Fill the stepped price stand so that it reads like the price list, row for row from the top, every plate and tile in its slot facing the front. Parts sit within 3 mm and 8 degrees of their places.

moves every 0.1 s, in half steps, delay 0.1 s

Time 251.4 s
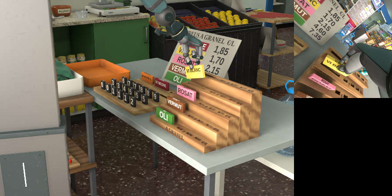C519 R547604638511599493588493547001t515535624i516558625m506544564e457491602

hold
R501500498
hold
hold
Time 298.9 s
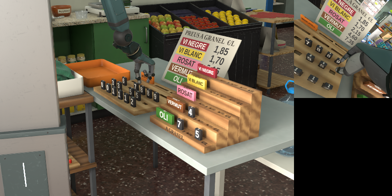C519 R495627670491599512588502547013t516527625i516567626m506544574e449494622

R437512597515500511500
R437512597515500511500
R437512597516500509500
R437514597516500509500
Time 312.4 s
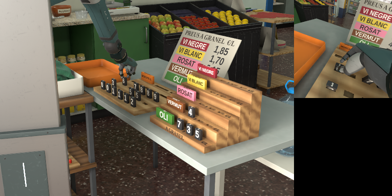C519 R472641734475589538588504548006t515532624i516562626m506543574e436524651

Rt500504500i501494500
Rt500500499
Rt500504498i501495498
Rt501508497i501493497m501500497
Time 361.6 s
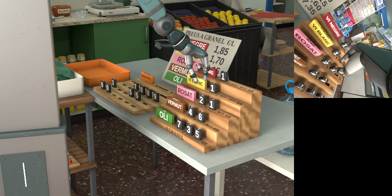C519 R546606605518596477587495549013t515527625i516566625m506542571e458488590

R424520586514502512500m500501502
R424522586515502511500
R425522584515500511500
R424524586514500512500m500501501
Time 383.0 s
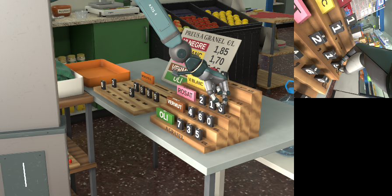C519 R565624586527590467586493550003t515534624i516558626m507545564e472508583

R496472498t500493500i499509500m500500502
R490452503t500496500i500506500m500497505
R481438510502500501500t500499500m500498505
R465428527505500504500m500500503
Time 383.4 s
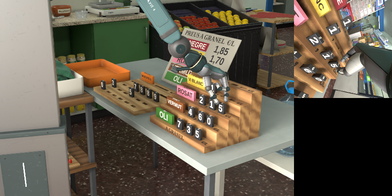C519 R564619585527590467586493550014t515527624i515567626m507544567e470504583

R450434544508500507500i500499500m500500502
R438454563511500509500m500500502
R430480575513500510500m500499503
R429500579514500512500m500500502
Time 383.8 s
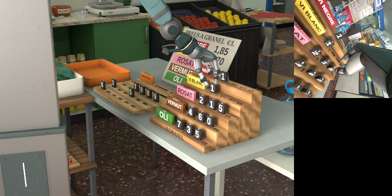C519 R554606594524593472587493550013t515527624i515567626m507543570e461491586

R430512582514502512500m500500502
R429518583514502512500
R429518583515500511500m499501502
R429518583513500512500
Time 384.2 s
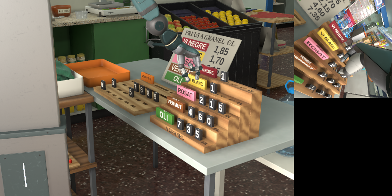C519 R539607611516597481587495548012t515527624i515566626m507542573e456487592

R429518583514500512500
R428520585514500512500
R428520585515500511500
R428518585515500511500
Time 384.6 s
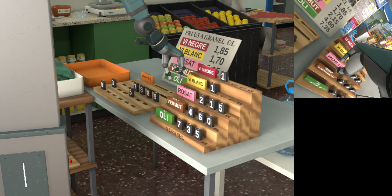C519 R525611628508599491588497548013t515527624i515566626m506543574e452485600

R429518583513500512500
R429518583513500512500
R428520585515500511500
R428520585515500511500
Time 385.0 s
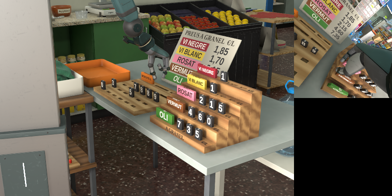C519 R510615645501600500588499547013t515527624i515566626m506543574e449485608

R427520585515500511500
R427518585515500511500
R428518585515500511500
R427518585514500512500
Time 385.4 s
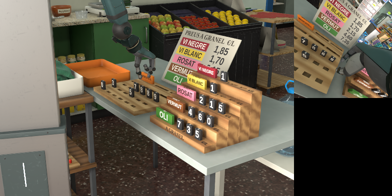C519 R496619662494599510588500547013t515527624i515566626m506543574e445488617

R427518585515500511500
R427520583515500511500
R427520583515500511500
R427520585515500511500
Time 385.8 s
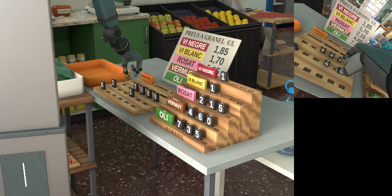C519 R481623679487597520588502547013t515527624i515566626m506543574e441491627

R427520585516500509500
R426520582518500509500
R426520582518500509500
R428522581517500511500
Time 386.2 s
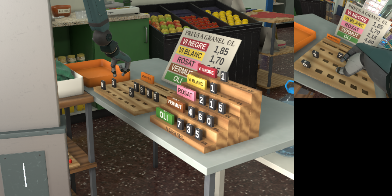C519 R466627696480593531588504548013t515527624i515566626m506543574e435497637

R430526577517500511500
R437528569518500509500
R449530557514500508500
R465528538510500506500
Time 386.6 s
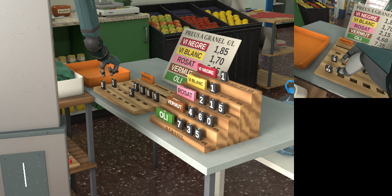C519 R452632712473587542588504548013t515527624i515566626m506543574e429505646

R478526523
R489516511504500502500
R497506503
hold
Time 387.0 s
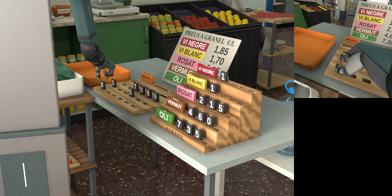C519 R447637718470584546587505548013t515527624i515566626m506543574e427511651

hold
hold
R502512501t500505500i500494500
R504522502498500499500
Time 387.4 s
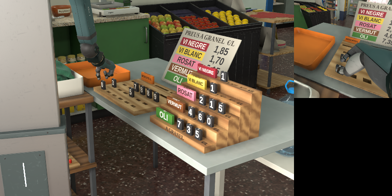C519 R447637718470584546587504548013t515527624i515566626m506543574e427511651

R504526502t500505500i500494500
R502522501t500504500i501493500
R501514498t500504500i501494500
Rt500504500i501493500
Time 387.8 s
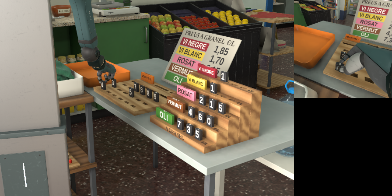C519 R447642719470584545587505548004t515532624i516560626m506543574e428515652

Rt500502500i500496499
Rt501506498i501493497m500500498
Rt501508497i501492496m501500497
Rt500510497i501492497
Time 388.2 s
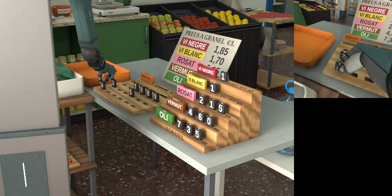C519 R448642718471584545587505548002t515533625i516556626m506543574e428515652

R500498500i501491498m500500497
R505494493498500499500m500500497
R512490486496500498500t501508498i502490497m500500497
R515492480496500498500
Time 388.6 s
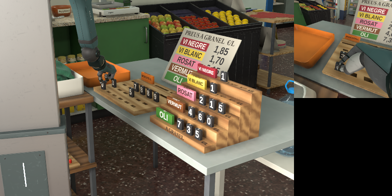C519 R448642718471585545587505548001t515534624i516556626m506544570e428515652

R513498479497500497500m500500497
R511506485497500497500
R508512486496500498500
R506514490m500500497
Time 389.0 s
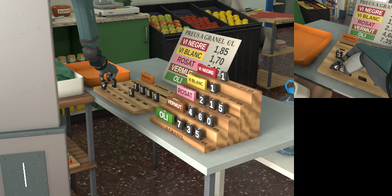C519 R451642714472586543587504548001t515533625i517556626m506544567e430513651

R504514491498500499500
R502504494
R502490496
R504474495498500499500
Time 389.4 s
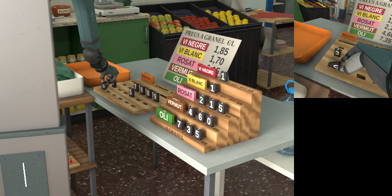C519 R451644712473587542588504548001t515533625i517555626m506544564e431515651

R508462490
R524450479495500496500
R539446462490500494500
R557448445486500492500
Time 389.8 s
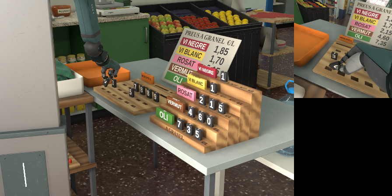C519 R455635709474588540588504548001t515533625i517555626m506544564e431508647

R568454435485500489500
R574462429485500489500
R576468425485500489500
R579472424485500489500
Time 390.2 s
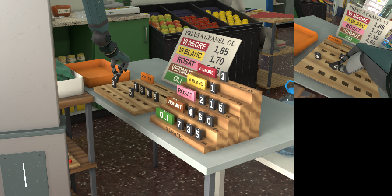C519 R469626695481593530588503547001t515533625i517555626m506544564e435497637

R579472424485500489500
R581472423486500488500
R579472422485500489500t502509497i501492497m500501499
R579472422485502489500
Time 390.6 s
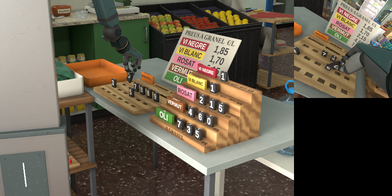C519 R485621679489597520588500547001t515533625i517555626m506544564e440491627

R579472422487502488500
R579474422487500488500
R579472422486500488500
R580474420485500489500
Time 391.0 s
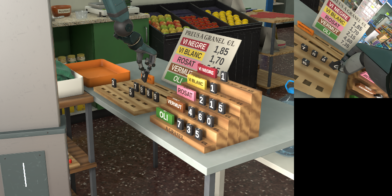C519 R501615664496599511588498547002t516534624i517556626m506545563e445487617

R580474420487500490500
R580472420487500488500
R577472421487500488500
R577474421487500490500
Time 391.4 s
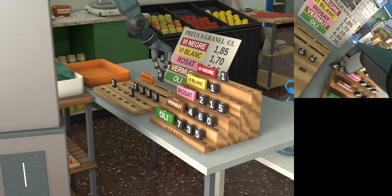C519 R517610648504600502588496547002t516534624i517556626m506545563e448485608

R578474420487500490500
R580474420487500490500
R578474420487500488500
R578474420487500488500
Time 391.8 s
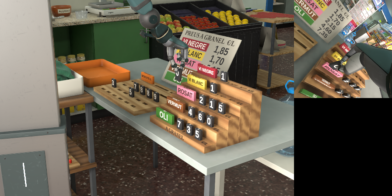C519 R531605634510599493588494547002t516534624i517556626m506545563e451485601

R576474421487500490500
R577474421486500492500
R577474421487500490500
R578476420487500490500
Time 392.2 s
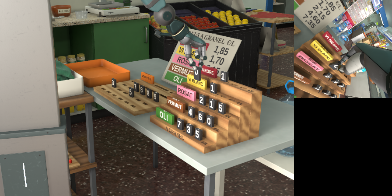C519 R550599615517597483587493548002t516534624i517556626m506545563e455487594

R577482421487500490500
R580498425487500490500
R578516430488500493500
R562540448491500494500
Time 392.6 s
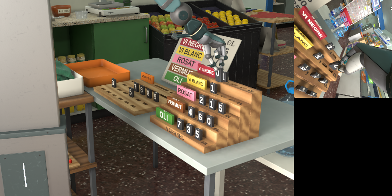C519 R566597600523594474587492549002t516534624i517556626m506545563e461492588

R543556468495500496500
R523554486497500497500
R510540496
R503522499
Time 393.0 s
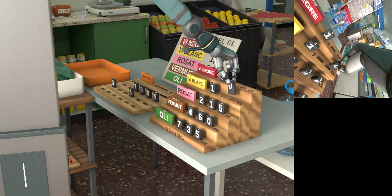C519 R574607594524592471587493549002t516534624i517556626m506545563e469503586

hold
hold
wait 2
R501502503
R501508503496496498500
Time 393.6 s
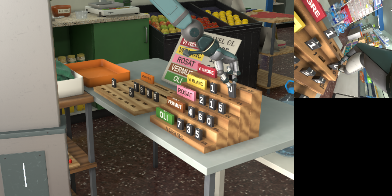C519 R575608594525592471587492549002t516534624i517556626m506545563e470505586

R501512503
R501512503
R500510500
R500512500
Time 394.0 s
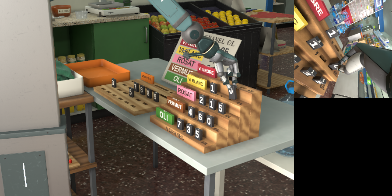C519 R575610594526592470586492551002t516534624i517556626m506545563e471506586

R498512499
R502512496498500499500
R505512493
R505506493498500499500
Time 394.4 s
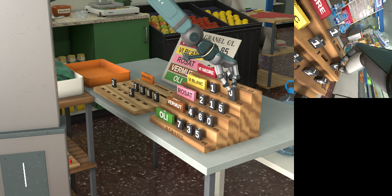C519 R575613594526592470586492551002t516534624i517556626m506545563e472508586

R502506494
R502510496
hold
hold
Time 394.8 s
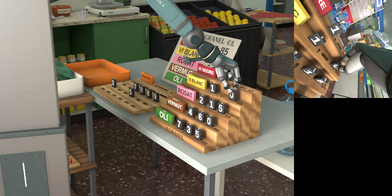C519 R576614593527591469586492551002t516534624i517556626m506545563e472509586

hold
hold
hold
Rt501505499i500495499
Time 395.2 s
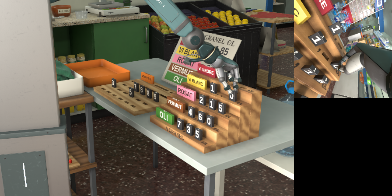C519 R576614592527591469586492551002t516534624i517556626m506545563e472509586

R499500497t500501500i500499500
Rt500498500i500502500
R496498498t500496500i500503500
R496486498t500492500i499510499m500500502
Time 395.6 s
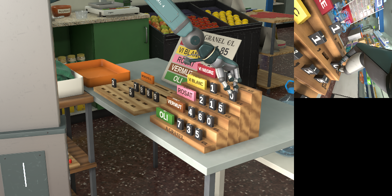C519 R576614592527591469586492551004t515532624i516557626m506545563e472509585

R493470501t500492500i499510499m500498504
R484452508502500501500t500497500i499507499m500499507
R471440523503500503500t500501500m500500504
R455442546508500507500m500500503
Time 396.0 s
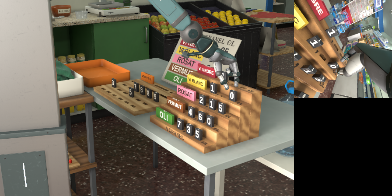C519 R573607593527591470586492551015t515525624i515567625m507543568e470505586

R442458567511500509500m500500502
R434482583513500510500
R432500587514502512500m500500502
R433512591514502512500m500500502
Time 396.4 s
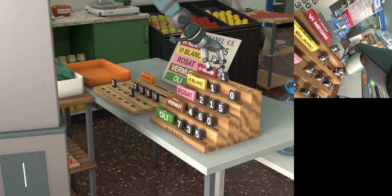C519 R561601608521595477586493550013t515527624i515567625m507543570e462494590

R434516592514502512500m500500502
R434516594514502512500m500500502
R434518594514502512500m500500502
R434518594514500512500
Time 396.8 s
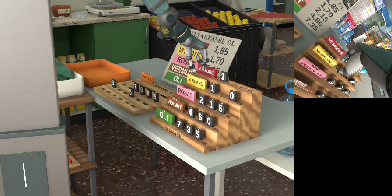C519 R547604627513598487587495549013t515527624i515567625m507543573e458490597

R434516594513500512500
R431516595513500512500
R433516596513502512500
R431518595513502512500
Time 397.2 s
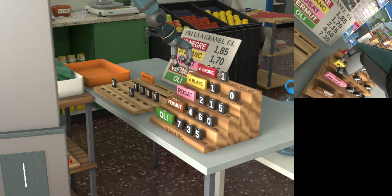C519 R533607646505600496588498548013t515527624i515567625m507543574e454490605

R434518594513500510500
R432518593513500510500
R432516593513500510500
R432518593513500510500
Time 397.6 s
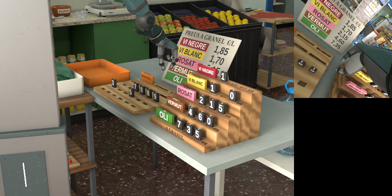C519 R519611665497600505588500547013t515527624i515567625m507543574e451490614

R432518593513500510500
R431518595513500510500
R431518595513500510500
R430522592513500510500
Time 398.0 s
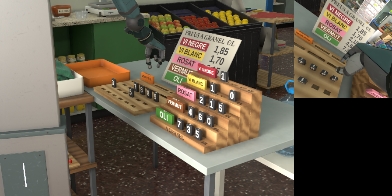C519 R506615684491599514588502547013t515527624i515567625m507543574e447493623

R433528589514500508500
R437542585514500508500
R443556576512500507500
R455570557509500506500
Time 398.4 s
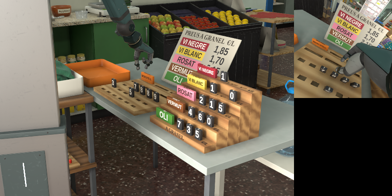C519 R492622702485596523588503547013t515527624i515567625m507543574e443499633

R470572537507500503500
R485560520
R493542508
R497522501
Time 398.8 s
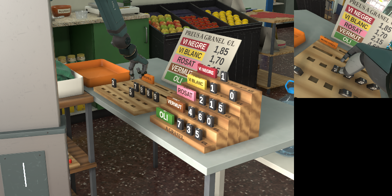C519 R487635709483595527588503548013t515527624i515567625m507543574e443510641

hold
hold
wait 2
R503512503t500505500i500496500
R503524503
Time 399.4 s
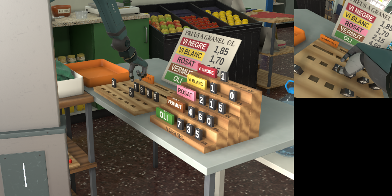C519 R487637709483595527588503548013t515527624i515567625m507543574e444513641

R503528503i500496500
R500524500t499504500i500496500
Rt499504500i500496500
Rt500504500i501496500
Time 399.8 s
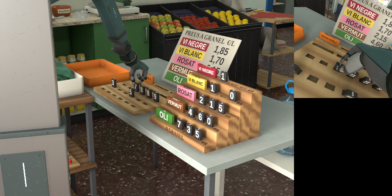C519 R487642710483595527588503548006t515532624i515563625m507543574e445517643

R500500500t500505500i500495500
Rt500501500i500497500
Rt500503499i500497499
Rt501507497i501493497m500500497
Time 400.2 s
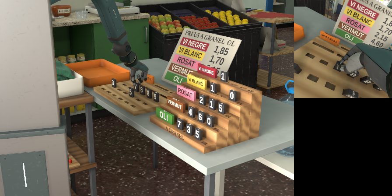C519 R487642710483595527588502548001t515535625i516560626m507543574e445517643

R501500498
R505496493t501509498i501493498m500500497
R511492489498500499500m500500497
R512492486m500500497
